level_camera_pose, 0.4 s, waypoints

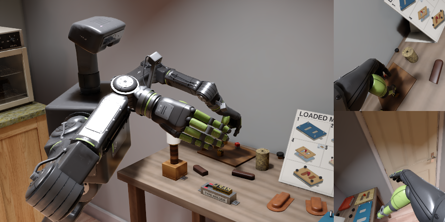R 91 369 935, 82 53 21, 33 -15 -93, 96, tips 15 -12 123, 21 106 124, 4 106 125, -13 107 122, -28 104 102. L 229 683 1647, -3 100 8, -93 0 -37, 14, tips 15 -26 124, 15 -68 125, 7 -43 74, -9 -40 66, -21 -39 60. Base. Camera 810, -1 33 94, 100 4 0
R523592484582553521533485407096t500500500i500500500m500500500r500500500l500500500 L557671662497600508407500463014t500500500i500500500m500500500r500500500l500500500 B500500500

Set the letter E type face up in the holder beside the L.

L547672672496600504433500426015m500500499
